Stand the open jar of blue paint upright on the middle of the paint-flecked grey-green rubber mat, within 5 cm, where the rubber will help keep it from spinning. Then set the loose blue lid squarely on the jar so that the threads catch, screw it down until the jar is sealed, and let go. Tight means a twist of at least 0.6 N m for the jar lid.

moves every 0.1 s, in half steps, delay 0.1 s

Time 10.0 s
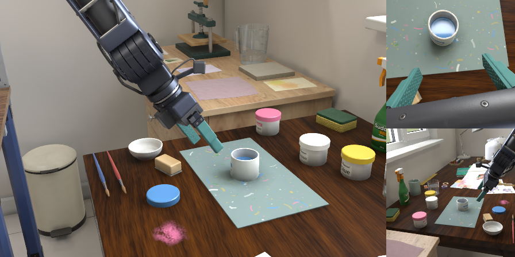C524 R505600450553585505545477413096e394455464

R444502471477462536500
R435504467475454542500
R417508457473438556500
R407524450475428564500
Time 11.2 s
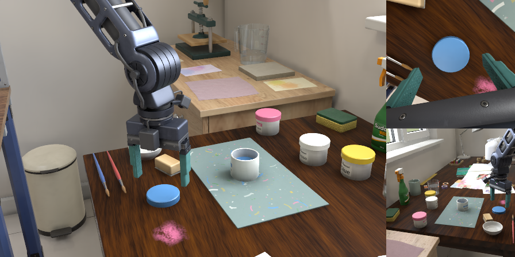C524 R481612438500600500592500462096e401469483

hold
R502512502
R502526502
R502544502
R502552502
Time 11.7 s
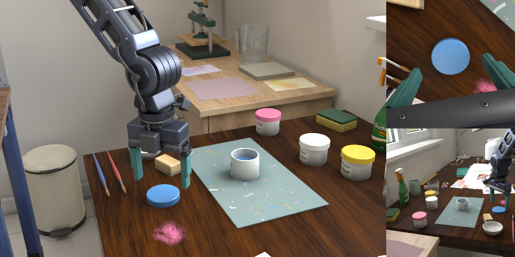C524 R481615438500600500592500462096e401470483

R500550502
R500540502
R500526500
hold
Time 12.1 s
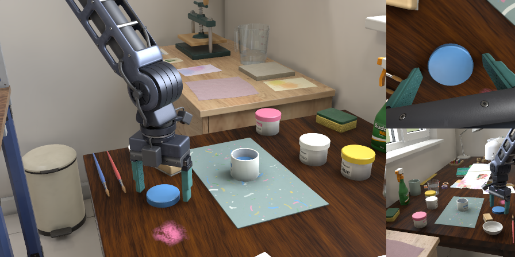C524 R481622438500600500592500461096e405474482

hold
R500500500500500500460
R500500500500500500460
R500500500500500500460
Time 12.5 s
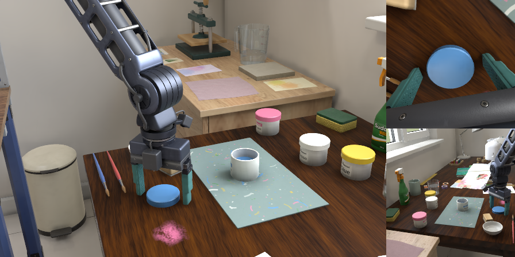C524 R481623438500600500592500461096e406475482

hold
R500498500500500500460
R500498500500500500490
R500498500500500500490
R500500500500500500490
hold
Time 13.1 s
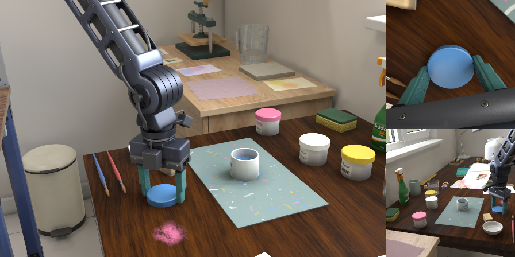C524 R482623438500600500592500461068e406475482

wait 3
R500482500500488500500
R500462500500472500500
R502430500500448500500
R506410504500424500500e460438469
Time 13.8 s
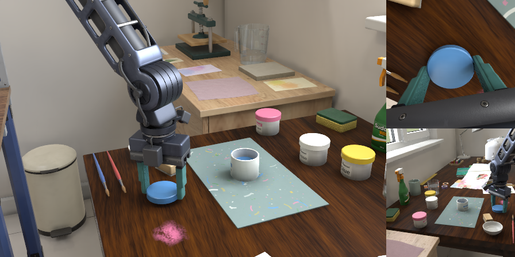C524 R482620438500600500595500469068e405473481

R518408508500402500500e463440459
R530424512500386502500e475454452
R540446515500376502500e491472446
R548462519500372500500e503486444
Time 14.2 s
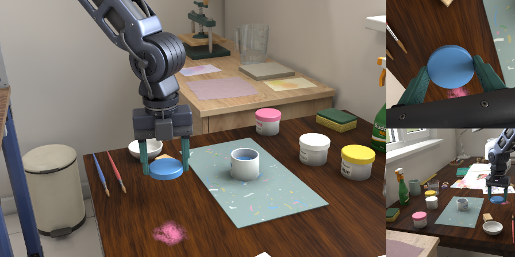C524 R484607439500600500598500522068e399464476

R554478519500370500500
R558484521500370500500
R560492523500370500500
R558494523500370500500
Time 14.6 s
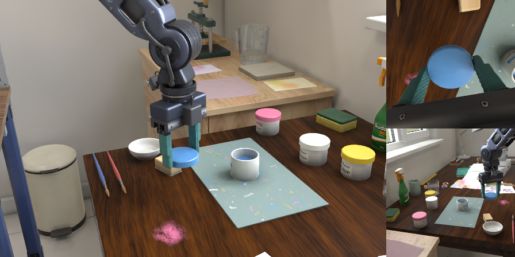C524 R493603443500600500560501580068e400463467

R558496523502370500500e525520446
R560496523502370500500
R560496523502370498500
R560496525502370496500
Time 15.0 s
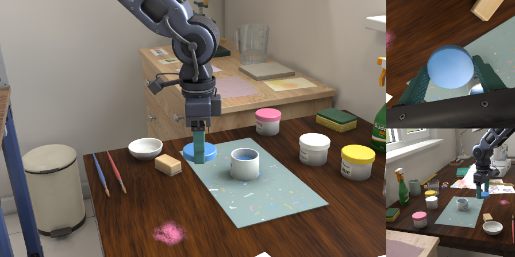C524 R502602446500600500492500600068e404465458

R562496525504370494500
R562496527506370492500
R560498527508370490500e527536428
R560496527512370490500e527542424
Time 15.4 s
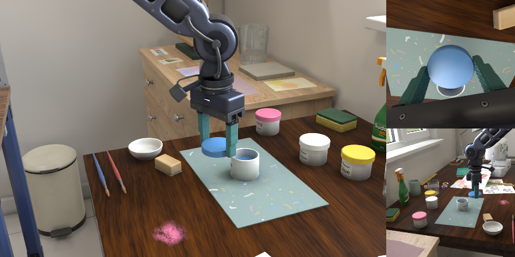C524 R512602450501600503429499570068e408470448

R558498527514370492500
R558500527516370496500
R552506525516376498500
R548514523514388500500
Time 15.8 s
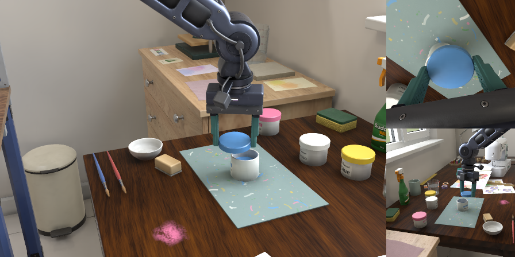C524 R521602455500599511400499506068e413478436

R534526515512420500500
R520534508508454500500
R506528504
hold
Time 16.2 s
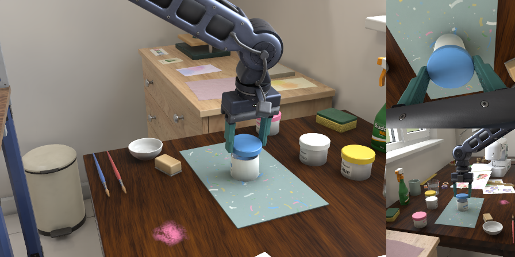C524 R526606457494599516407500464068e420490429

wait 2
R500500500
hold
R500502500
R500508500
R500512502
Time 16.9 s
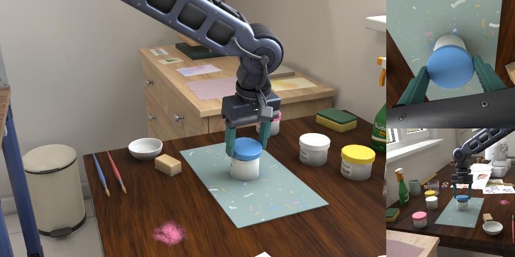C524 R526607457494598516407500463068e420492428

R498510504
R498508506
hold
R498504504
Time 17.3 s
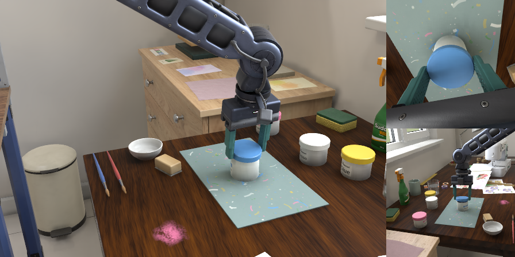C524 R526609458494598516407500463068e421492428

R498504504
R498504504500498500500
hold
R498502502498500500500
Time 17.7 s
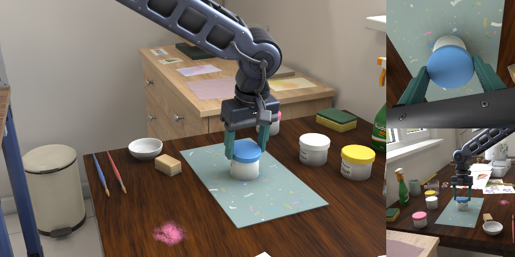C524 R526609458494599516407500463068e421492429

R498502502496500500500
R498502502494500498500
R500502502494500498500
R498502502492500498500
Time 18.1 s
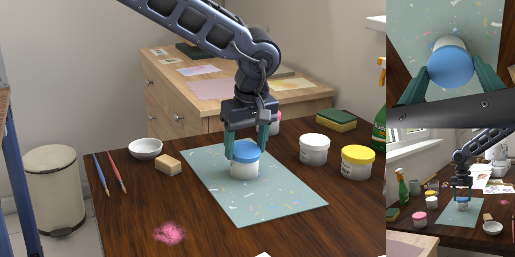C524 R526610459494599514407500462068e421492430

R498502502492500498500
R498502504490500498500
R498504504490500498500
R498504504490500498500
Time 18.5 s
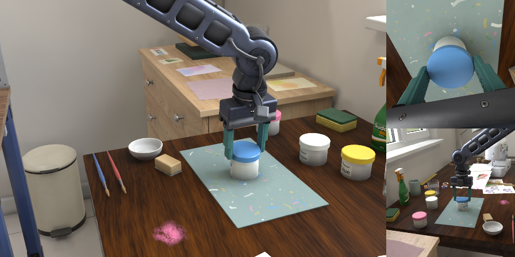C524 R526610459496599510407500463068e420490432

R498504504492498498500
R498506502492498498500
R498506504490498498500
R496506504490500498500
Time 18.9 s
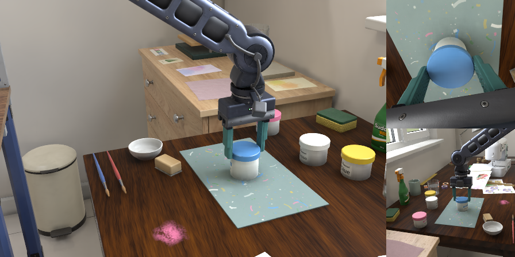C524 R526610459498600505407500462068e420489435

R496508504492500498500
hold
hold
hold
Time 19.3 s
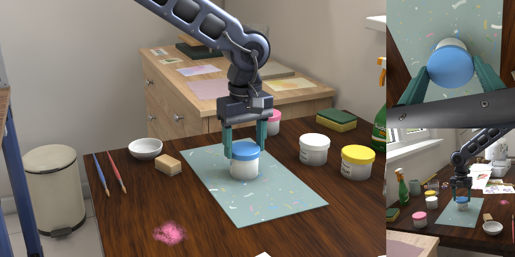C524 R526610459501600501407501463068e419487438

R496500502
R498492500
R498486500504500506500e500500496
R500482498512500506500e500504482
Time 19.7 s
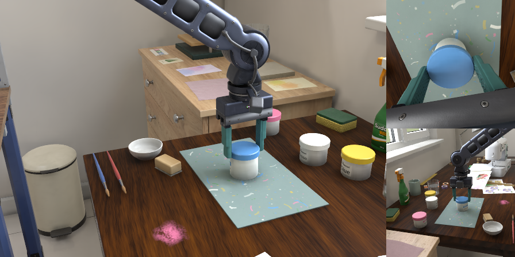C524 R525609459500600501407500462068e419487438

R502484496518500508500
R502490496524500508500
R502496496522500508500
R502498496518500506500
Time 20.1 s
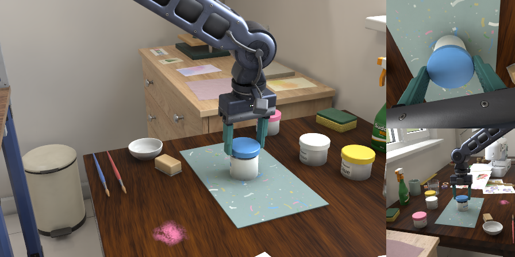C524 R525607459496599510407500462068e419488434

hold
hold
R500500500
hold
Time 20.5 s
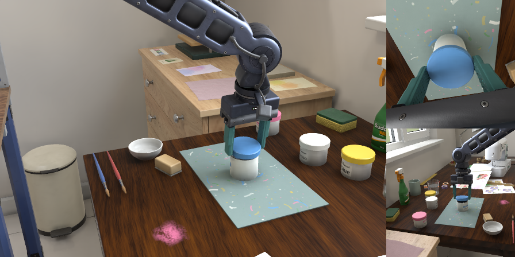C524 R526607459494599516407500462068e420491430

hold
R500506498
R502510498
R500512500
R500508504
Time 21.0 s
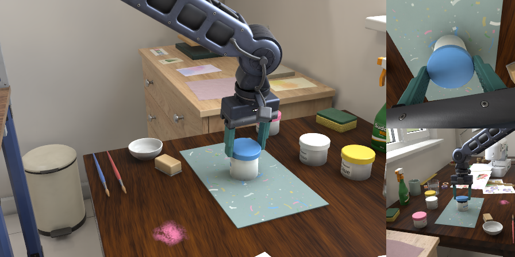C524 R526608458494599516407500462068e420491429

R498506506
hold
R498504504
hold
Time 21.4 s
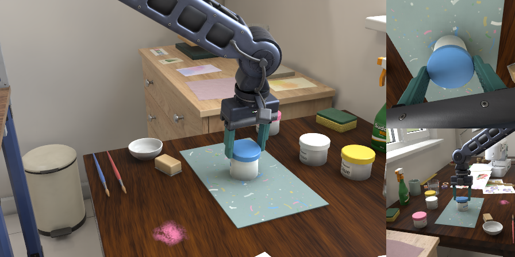C524 R526609459494599516407500462068e421492430

R498506504
R498506506500500500500
R498506506498500500500
R498506506496500498500
hold
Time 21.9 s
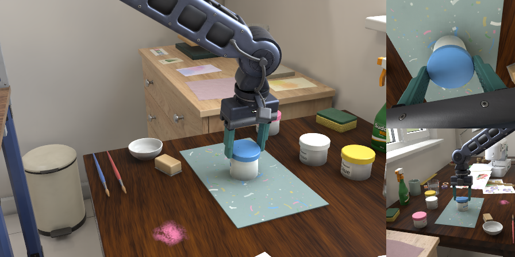C524 R525609459493599514407499462068e421492430

R498504502494500496500
R498502502492500496500
R498500504490500496500
R500500504490500498500
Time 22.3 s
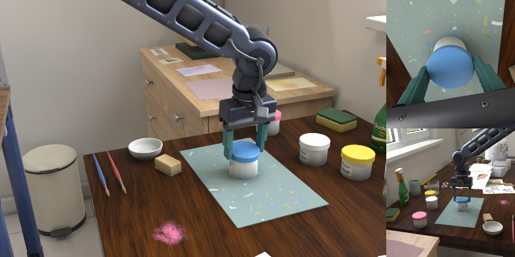C524 R525610460496599511407500462068e420491432

R500502502492500498500
R500502502492500496500
R498502502492500496500
R498504504490500496500
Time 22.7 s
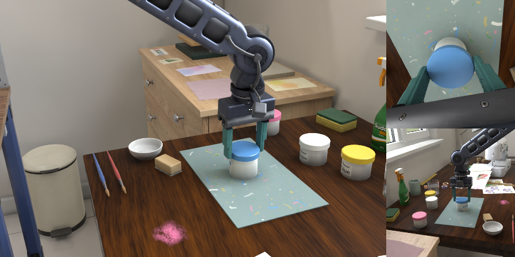C524 R525610460498600507407500462068e420489435

R498504502490500498500
R498506502492500498500
R498508502492500498500
hold
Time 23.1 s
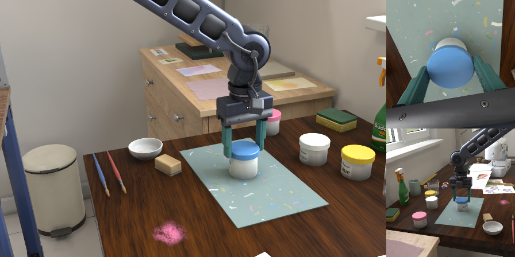C524 R525610460500600502407501463068e419488438

hold
hold
hold
R496498498
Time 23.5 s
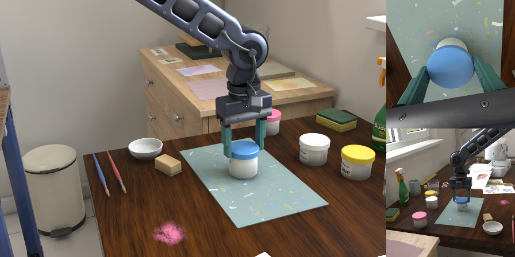C524 R525610461501600500407501462068e419487440

R496490496500498504500
R498486494506492506500
R500482496512484506500
R502486496520478508500
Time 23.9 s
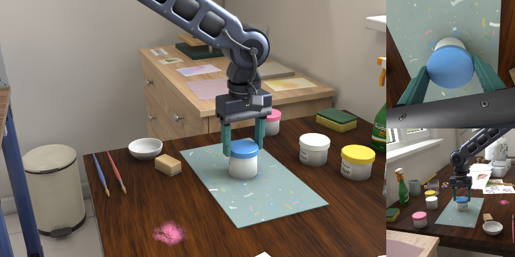C524 R525609460499600501408500460068e419487439

R502490498522476510500
R502496496520480510500
R502498498516484510500
R500500498510490506500
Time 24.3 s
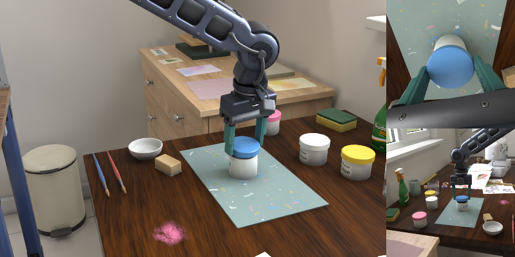C524 R525607460493599512414500450068e420490431

hold
R500500498
hold
hold
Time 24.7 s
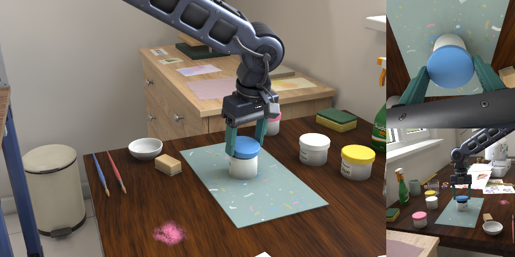C524 R525607459491599515415500447068e421493429

R502506498
R502512498
R500512500
R498510504
hold
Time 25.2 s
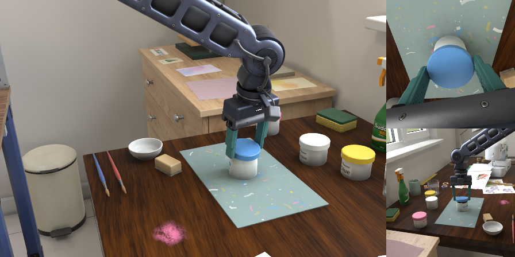C524 R525609459491599515415500447068e421494429

R498504506
R498502504
R498502504
R498502502
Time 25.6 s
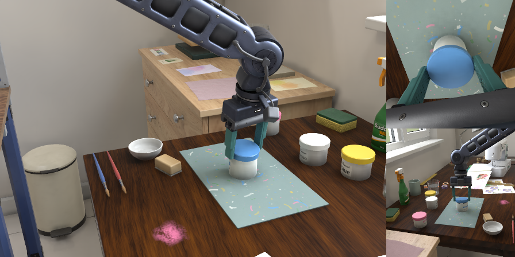C524 R525609460491599514415500447068e421494429

R498502502
R498502502498500498500
R498502502496500498500
R498502502494500496500
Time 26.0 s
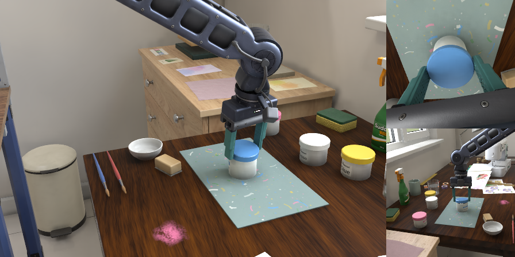C524 R525610460491599514415500447068e421494429

R498502502494500496500
R498502502492500496500
R498500502492500496500
R498500504492500496500
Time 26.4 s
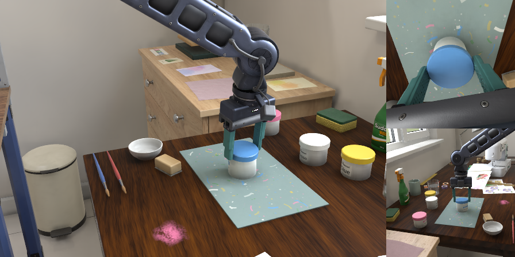C524 R525610460494599510415500447068e421492431

R500500502492500494500
R500500502492500494500
R500500502492500494500
R498502502492500496500
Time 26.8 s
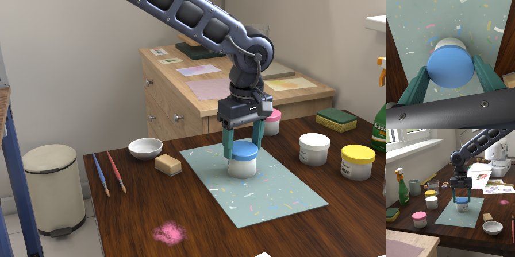C524 R525610461497600506415500447068e420490434

R498504502492500496500
R498506502492500496500
R500506502492500496500
hold
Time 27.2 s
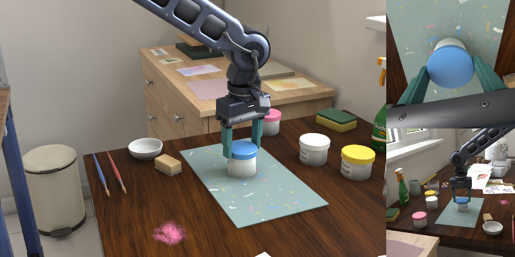C524 R524610461498600502415500447068e419488436

hold
hold
R500500500
R502492500500500498500
R502486498506500502500
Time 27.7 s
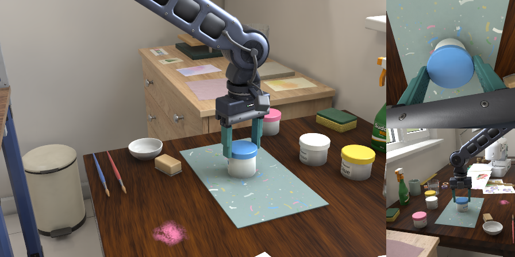C524 R524610461499600500415499447068e419488438

R502482498512500506500
R502484496518500510500
R502490494522500512500
R502496496520500512500
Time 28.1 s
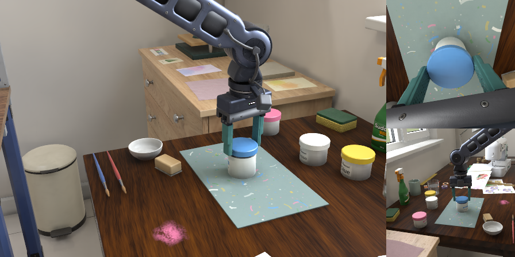C524 R525608461497600505415500447068e419488435

R502500496516500510500
hold
hold
hold
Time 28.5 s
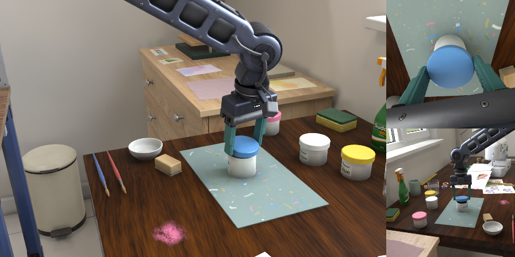C524 R525607460491599514415500447068e421492429

hold
R500506500
R498510500
R498512502
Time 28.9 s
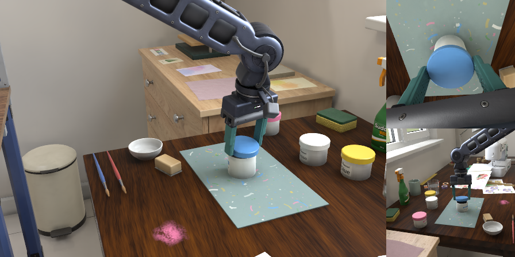C524 R525608460491599514415500447068e421493429

R496510504
R496506506
R496504506
R498502504
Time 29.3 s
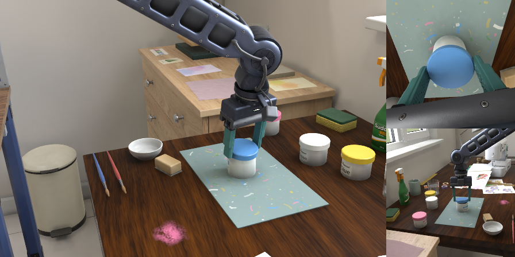C524 R524609461491599514415500447068e421493429

R498502504
hold
R498502502
R498502502498500498500
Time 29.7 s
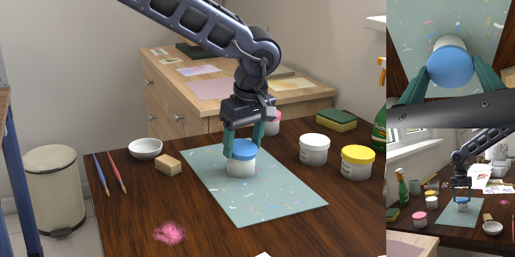C524 R524609461491599514415500447068e421493429

R498502502496500498500
R500502502494500496500
R500502502494500496500
R498502502492500496500
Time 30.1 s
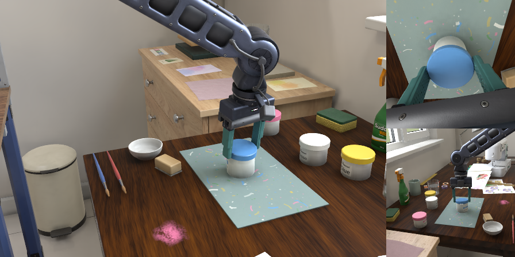C524 R524610461492599512415500447068e421492430

R498500502492500496500
R498500502492500496500
R500500502492500494500
R500502502492500494500
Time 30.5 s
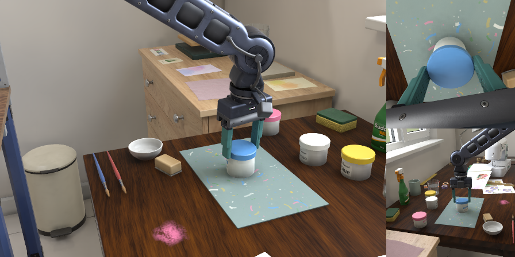C524 R524610462495600508415500447068e420491433

R498502502492500494500e494484526
R498504502492500494500
R498504504492500494500
R500506504492500494500
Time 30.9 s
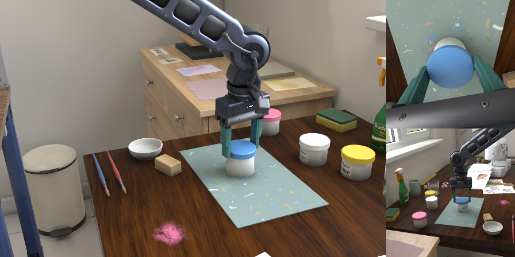C524 R524610462498600504415500447068e419488436

R500508504494500496500
hold
hold
hold
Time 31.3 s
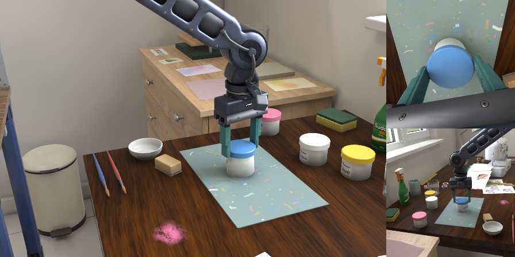C524 R524610462499600500416499446068e419487439

R500504502
R500500500
R500498500
hold
hold
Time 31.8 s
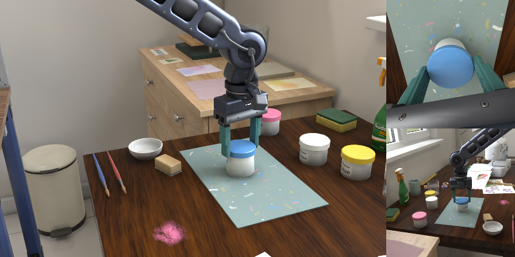C524 R524610462499600500415500447068e419487439

hold
R500502500
R500506498
R500508498
